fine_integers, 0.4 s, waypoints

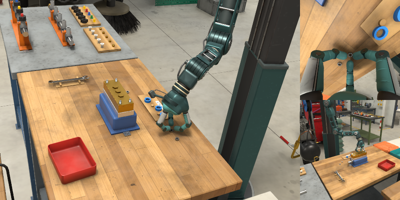R 327 325 13, 0 0 -100, -88 -48 0, 17, tips 0 -17 137, 15 8 136, -15 8 136. Base. Camera 582 1321 807, -14 -82 -55, -99 10 9
32735,32536,1345,27039,-15953,-3,1716,0,-1692,13665,1460,843,13594,-1461,843,13625,0,0,0

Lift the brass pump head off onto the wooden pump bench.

39913,28459,10530,26306,-17205,-17,1740,0,-1686,13673,1460,870,13588,-1467,889,13642,-13,-1,2
